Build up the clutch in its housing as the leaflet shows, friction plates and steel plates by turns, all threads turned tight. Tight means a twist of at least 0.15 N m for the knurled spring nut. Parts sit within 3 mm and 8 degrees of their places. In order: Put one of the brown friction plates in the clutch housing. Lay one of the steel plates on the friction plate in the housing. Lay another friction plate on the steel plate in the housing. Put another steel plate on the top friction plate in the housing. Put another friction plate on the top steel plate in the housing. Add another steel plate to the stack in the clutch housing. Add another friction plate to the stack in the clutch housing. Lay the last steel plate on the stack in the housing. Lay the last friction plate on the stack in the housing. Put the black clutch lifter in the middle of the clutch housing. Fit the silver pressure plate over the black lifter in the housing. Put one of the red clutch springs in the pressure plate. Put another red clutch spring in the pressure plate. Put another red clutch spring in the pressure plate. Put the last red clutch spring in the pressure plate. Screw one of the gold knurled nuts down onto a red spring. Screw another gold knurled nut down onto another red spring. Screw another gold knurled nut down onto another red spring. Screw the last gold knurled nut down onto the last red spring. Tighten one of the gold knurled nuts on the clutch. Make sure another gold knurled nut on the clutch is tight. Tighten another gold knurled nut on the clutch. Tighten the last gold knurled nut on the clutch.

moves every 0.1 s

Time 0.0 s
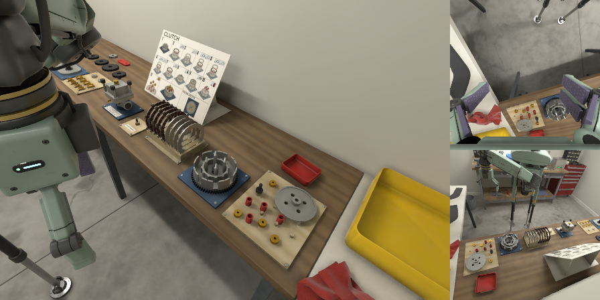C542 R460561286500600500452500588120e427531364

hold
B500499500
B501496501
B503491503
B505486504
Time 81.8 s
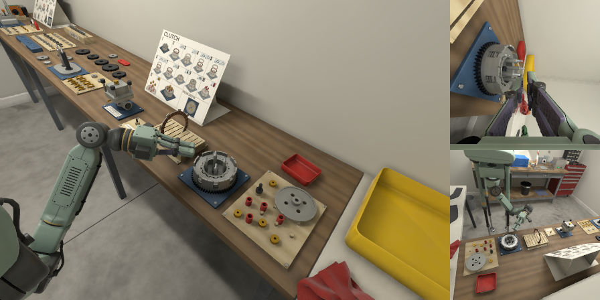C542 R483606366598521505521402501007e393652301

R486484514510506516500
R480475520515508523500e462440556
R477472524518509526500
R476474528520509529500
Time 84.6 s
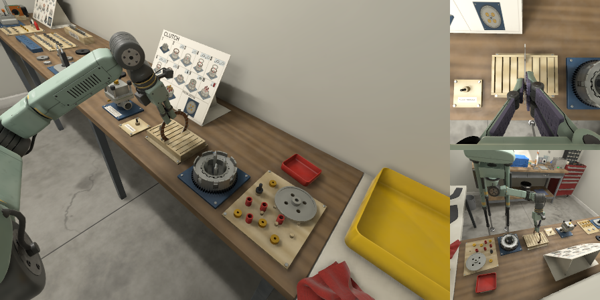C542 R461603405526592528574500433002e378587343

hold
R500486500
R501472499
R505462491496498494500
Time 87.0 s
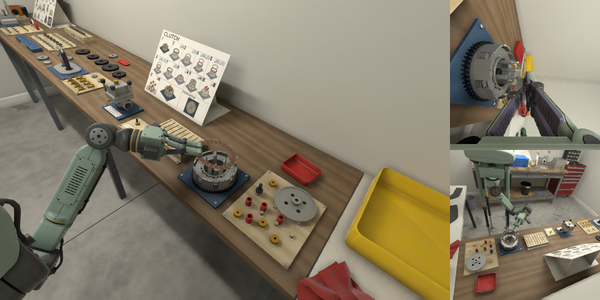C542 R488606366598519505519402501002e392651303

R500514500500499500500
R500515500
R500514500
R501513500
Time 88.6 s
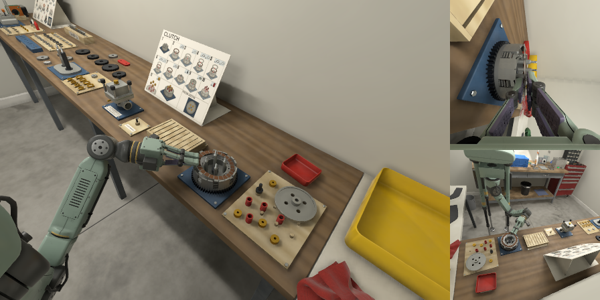C542 R485615366598519506519402501005e397657294

R490498500
R493498500
R497494500
R499489500500500501500
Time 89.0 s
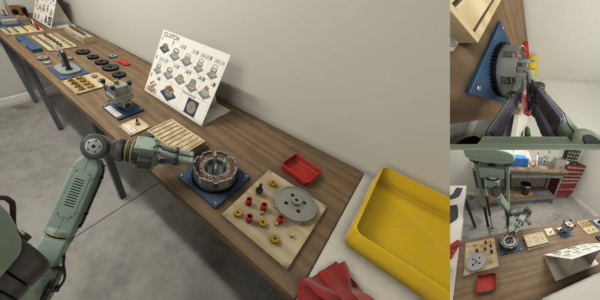C542 R482614366598519506519402501005e396656294

R500484500500501501500
R500482500500501501500
R500484500
R500489500
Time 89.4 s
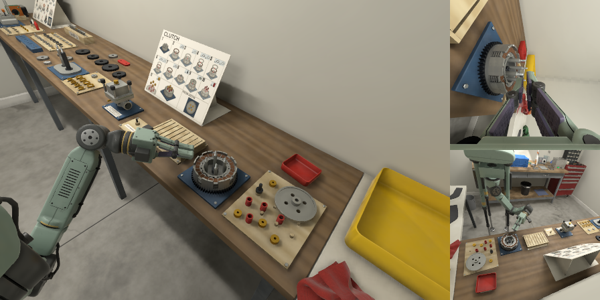C542 R482606366598521505521402501005e390651301

R500495500500500500500
hold
hold
hold
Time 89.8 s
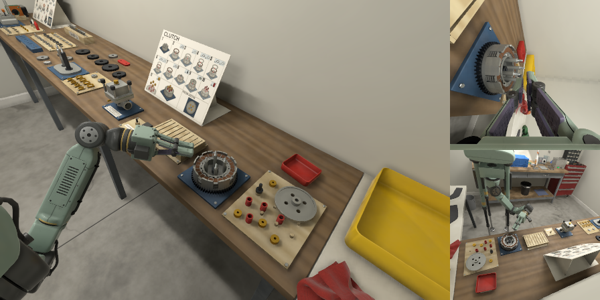C542 R482606366598521505521402501005e390651301

R509496498499499508510
R519491495498499517500
R527486492497498525500e478447562
R531485491496497528500
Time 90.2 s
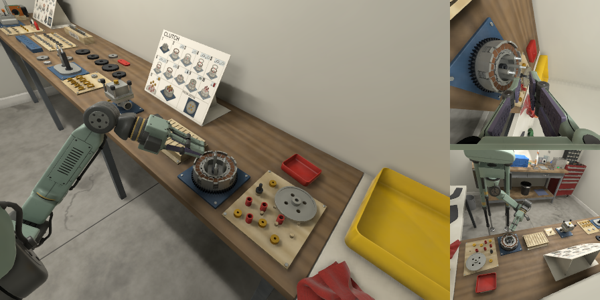C542 R490602364588547505547412505015e383638316

R536486489496497531500
R538489488496497532500
R543495487496497533500
R545503486496497533500
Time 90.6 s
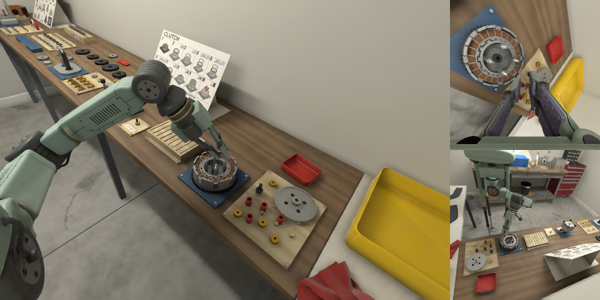C542 R507598358557582504581443512015e392600349

R549510485496497534500
R552516484497497534500
R550522484497497530500e592452512
R546525484497498525500e582457499
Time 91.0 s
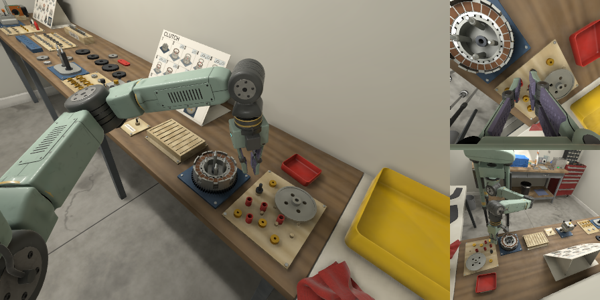C542 R528606352513599501598487517015e430573361

R535523489498498517500e558471494
R524518493499499509500e538489494
R513512496500500503500
hold
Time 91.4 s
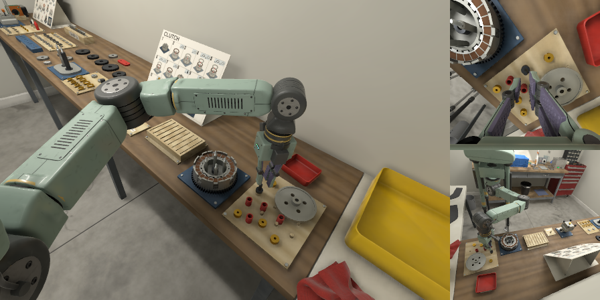C542 R537612349500600500598500519015e448565359

hold
hold
R500505502
R501510503499501500500
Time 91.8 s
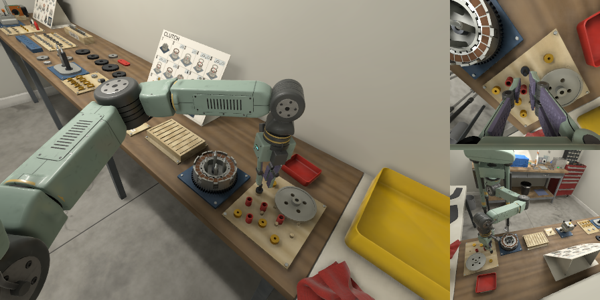C542 R537614350500600500598500518015e448566359

R501514502
R500515501
R500513500
R500510500
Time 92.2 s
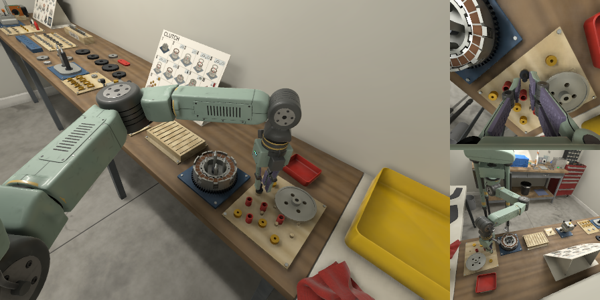C542 R537619350500600499598500518015e448569360

R500506500
R500503500500500500484
hold
R500501500500499500500
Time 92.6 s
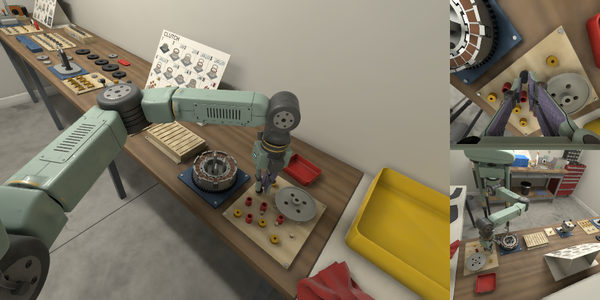C542 R537620350500600500598500518009e448569360

hold
hold
hold
hold
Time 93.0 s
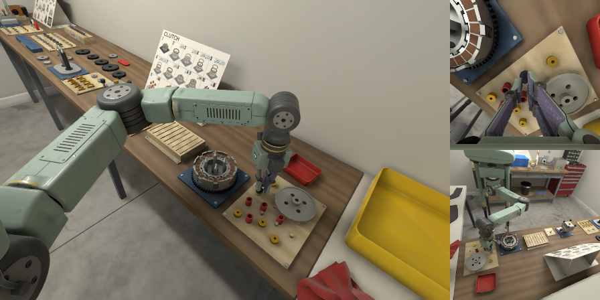C542 R537620350500600500598500519009e448569360

R500492500
R498481501
R491464504
R480453509e482465498
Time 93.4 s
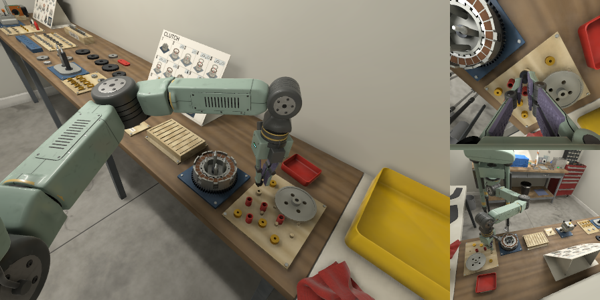C542 R535610351500600500598500519009e446565359

R467453514e469464498
R456462519e459473498
R448480524e448478496
R444496526e445487495
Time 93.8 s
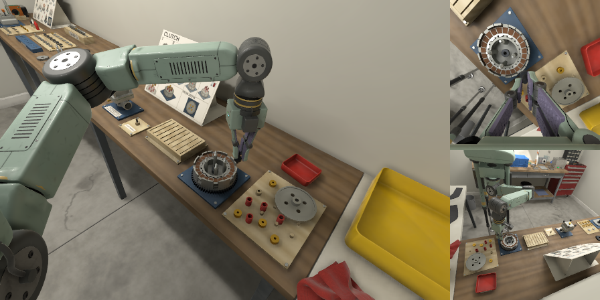C542 R515597360501600500598499519009e429552358

R453510521
R467519515
R483524508
R494522503
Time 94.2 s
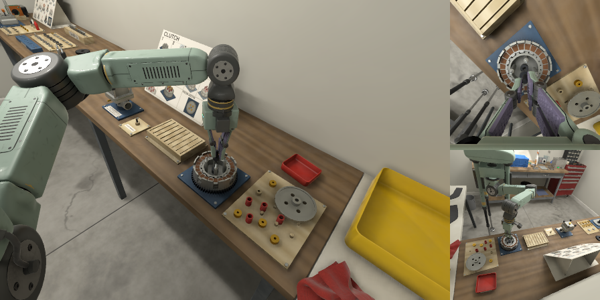C542 R503605365500600499598500519009e414555357

R500518500
R501514500
R500507499
hold
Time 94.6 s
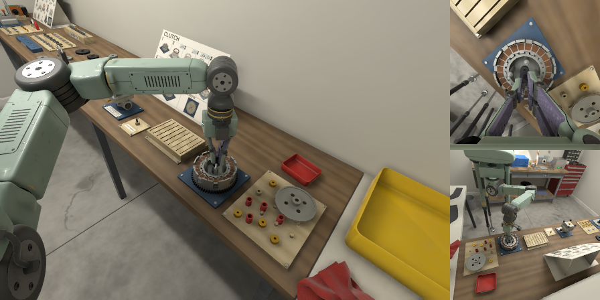C542 R503609365500600499598500519009e413558358

R500500500
hold
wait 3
R499501500
R499503500
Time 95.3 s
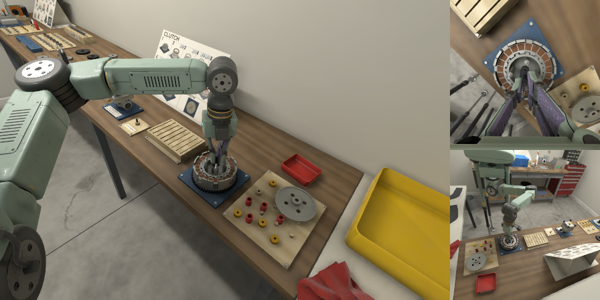C542 R503610365500600499598500519009e413558358

R499504500
R500505500
R500506500
R500506500
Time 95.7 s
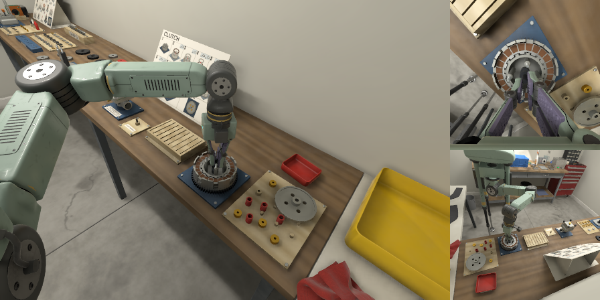C542 R503612365500600500598500519009e413559358

R500505500
R500506500
R500506500
R500504500500500500510
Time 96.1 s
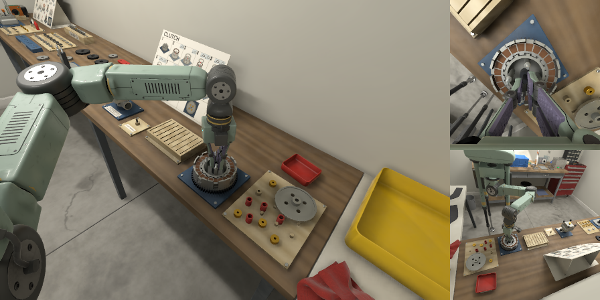C542 R503614365500600500598500519009e413560358

R500502500500501500506
hold
hold
hold
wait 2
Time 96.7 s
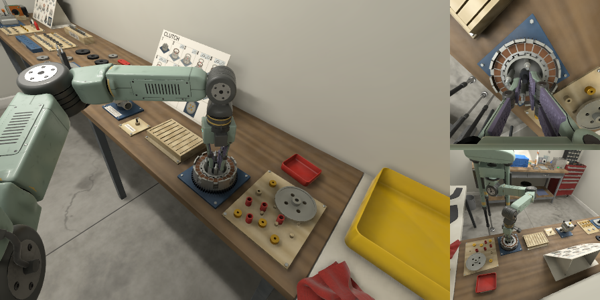C542 R503615365500600500598500518015e413560358

R500481500
R503465498501501500500
R519464491501508500500
R538477483500516501540
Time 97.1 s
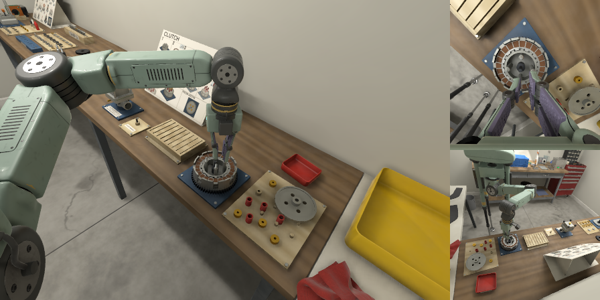C542 R508603363500600500599500510015e416555358

R552488479500521501540
R555496477500522500540e556502502
R556499476500523500540
R558501474500524499540
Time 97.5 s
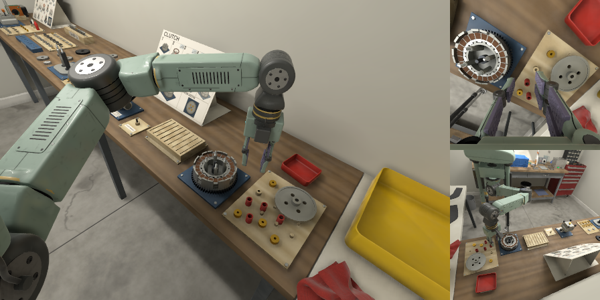C542 R532601353499600500597501477042e440554358

R557501475500523499540
R557502476500523499536
R556508477501523500500
R553516478501522500500
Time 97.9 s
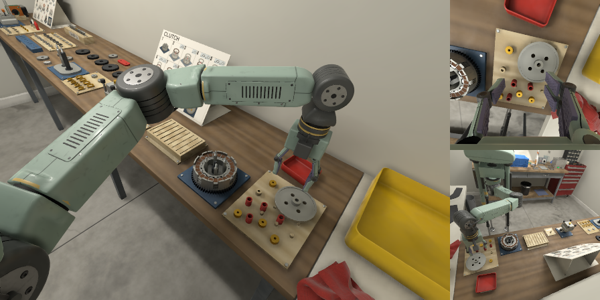C542 R558604342498600500582501443082e470556350

R542527482501518501500
R531536487502513501500
R518535493502507500500
R507527498501503500500
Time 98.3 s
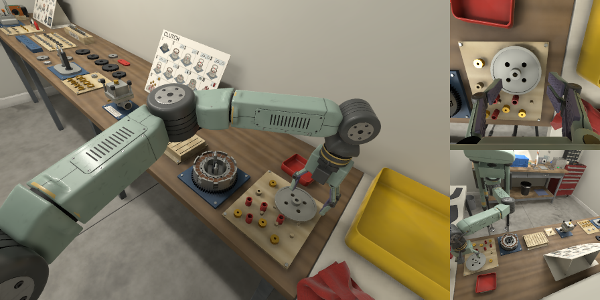C542 R567616338497600502574504433082e479561346

R501513500
R500505501
hold
hold
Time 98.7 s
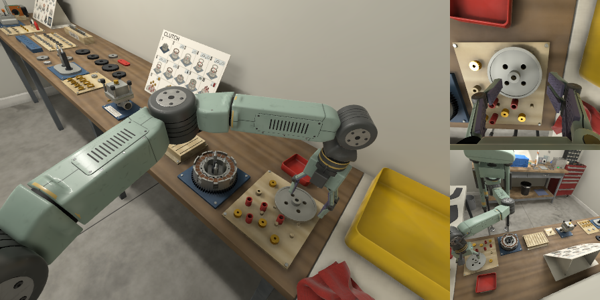C542 R567618338497600502574504433082e479563346

R500505501500500499500
R500510501500501499500
R500513501
R501514500
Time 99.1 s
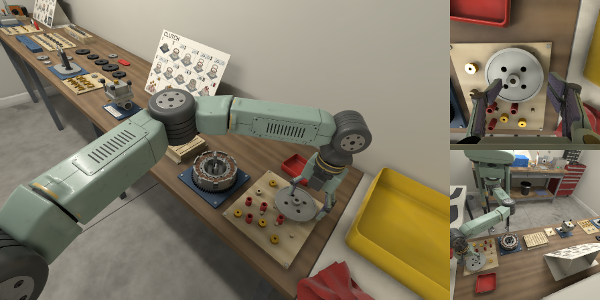C542 R567622338498600502573503432082e479565347

R501513500
R500510500
R500506500
R500503500501500500482
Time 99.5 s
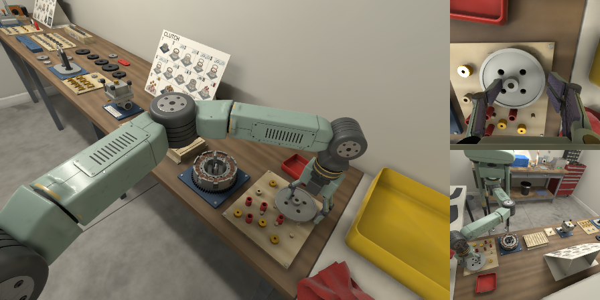C542 R567626338498600502573503432082e479567347

hold
R500500500500499500500
hold
hold
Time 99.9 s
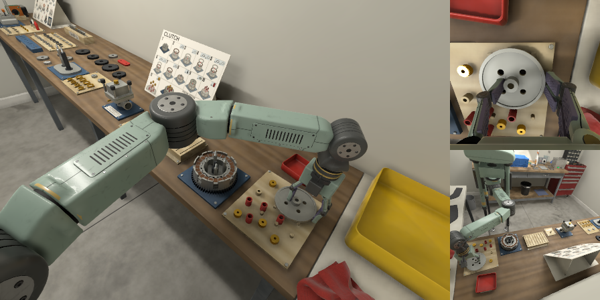C542 R567626338498600503574504433073e479567347

hold
hold
R500493500
R499483500
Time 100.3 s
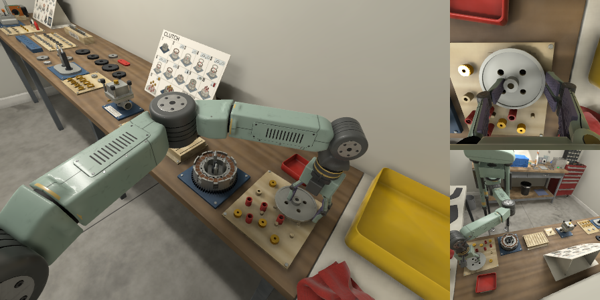C542 R567625338498600502574503433073e479566347

R492468503500500499500
R483456507499500499500
R473452511498500499500e473482511
R465456514498500499500
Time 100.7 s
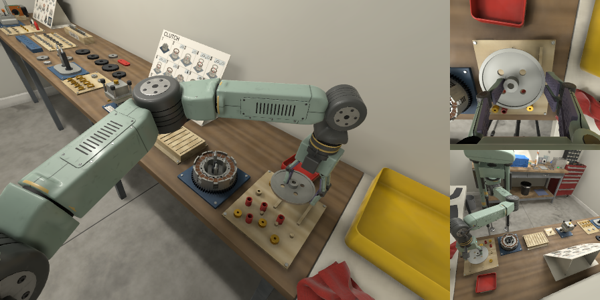C542 R559607341500600501574501433073e472559350

R455468519
R447482522
R444493523
R442498524
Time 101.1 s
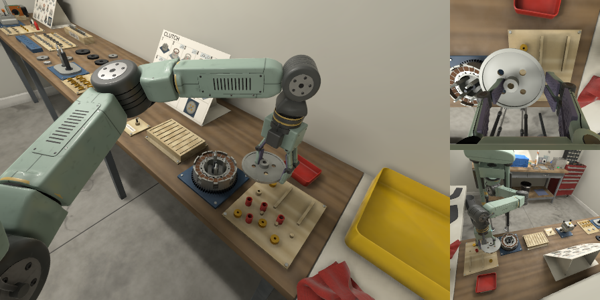C542 R537600351501600501574500433073e451555357

R442500523500500501500
R443501523501500502500e445495503
R446502522e448488498
R452504520501500503500e455491496
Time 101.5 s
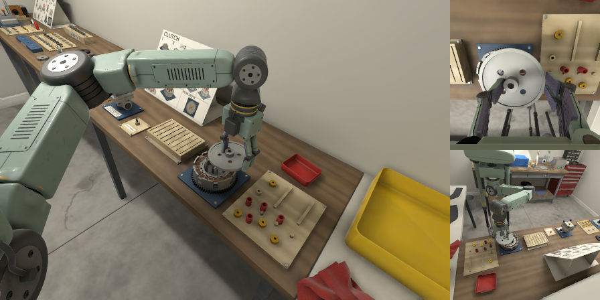C542 R511601361499600502574502433073e422553358

R467510514
R484515507
R495512503
R499504500
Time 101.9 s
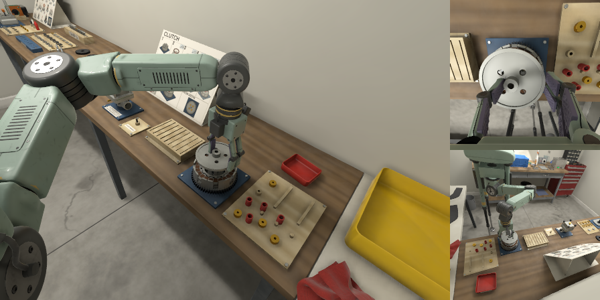C542 R507606363498600502574503433073e419555358

hold
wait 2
R500500500501500500500
R500501501
R499503501
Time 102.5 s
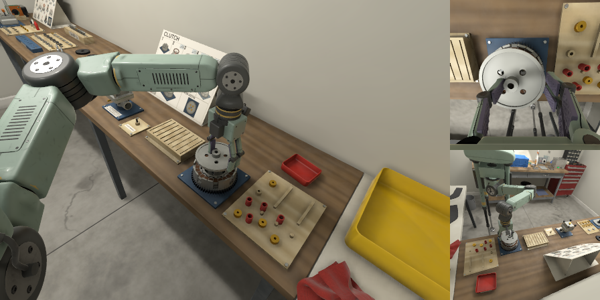C542 R507606363498600503574504433073e419555358

R500504500
R500505500
R500505500
R500505500
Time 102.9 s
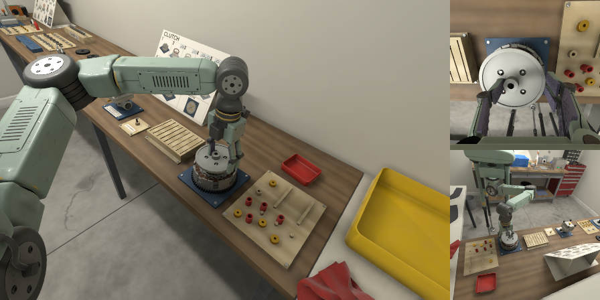C542 R507608363498600503574504433073e418556358

R500505500
R500505500
R500505500
R500505500
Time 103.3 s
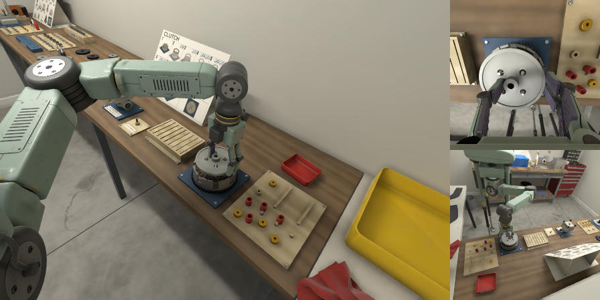C542 R507611363498600503574504433073e418557359

R500505500
R500505500
R500505500
R500505500
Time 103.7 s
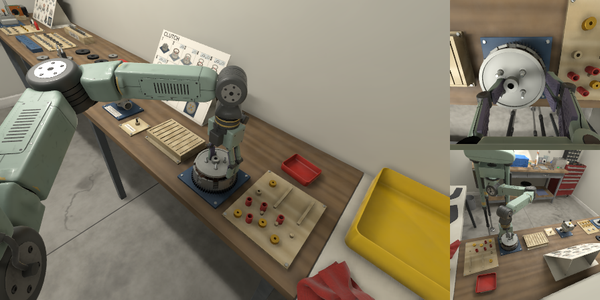C542 R507613363498600503574504433073e418558359

R500505500
R500505500
R500505500500500499510
R500503500500500499507
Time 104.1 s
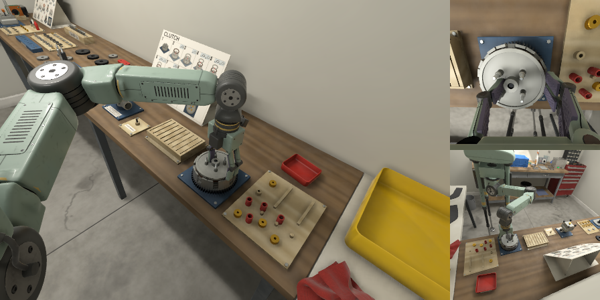C542 R507615363498600503574503432073e418559359

R500501500500501500500
hold
R500500500
hold
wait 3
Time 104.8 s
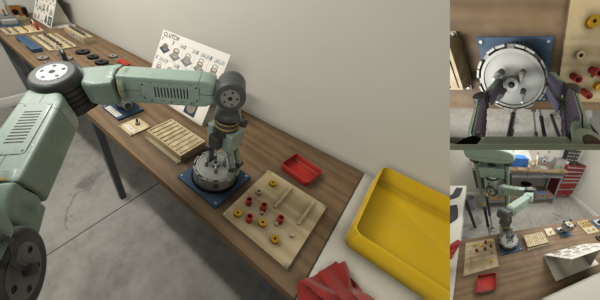C542 R507616363498600503573503432080e418560359

R500482500
R502466497
R514466485499497499500
R527477472498495498460
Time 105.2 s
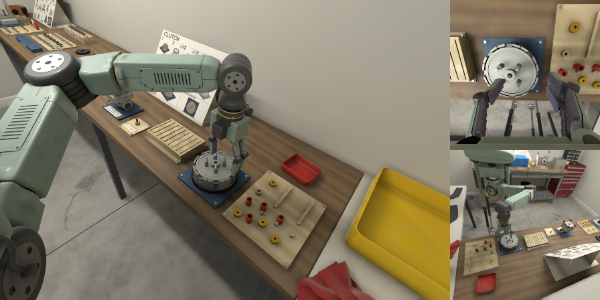C542 R511604359499600502575502434080e420554358

R537494463498494499460
R539509462499493500460
R532526468499494500460
R524535476499496499460
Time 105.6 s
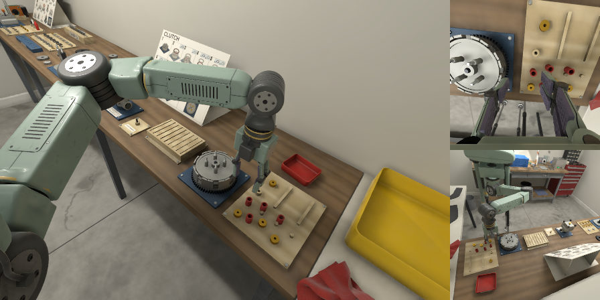C542 R525610345499600500580501441054e435553358

R514534486499497499500
R506525493
R502514498
hold
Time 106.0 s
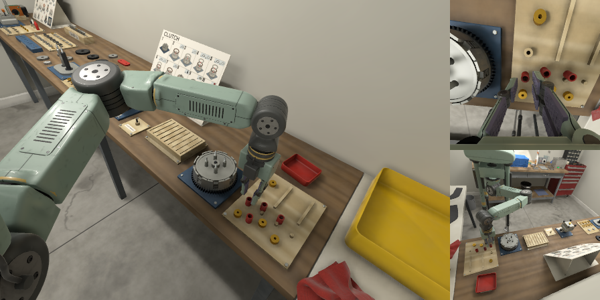C542 R528619342500600500582500442027e439558359

R500500500
hold
R500500500
R500505500500501500500
R500509500e501507501
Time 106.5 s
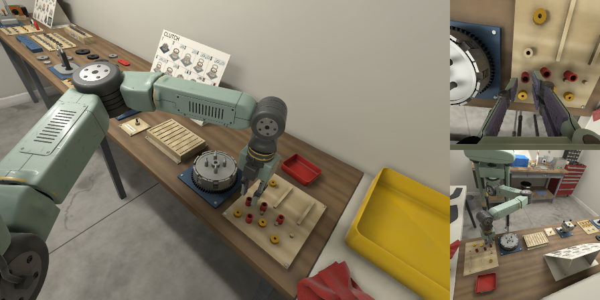C542 R528620342500600500581500442027e439558359

R500511500500501500500e499510502
R500511500
R500507500
R500504500501500500485
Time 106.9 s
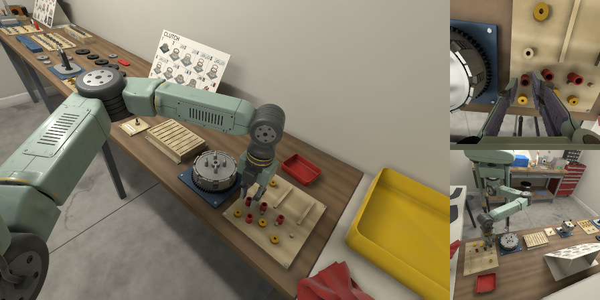C542 R528624342500600500581500441027e439561360

hold
R500501500500499500500
hold
hold
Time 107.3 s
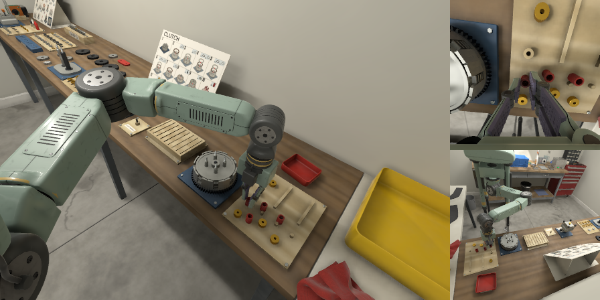C542 R528624342500600500581500442016e439561360

R500492500
R499482501
R494467507500501500500
R488455514
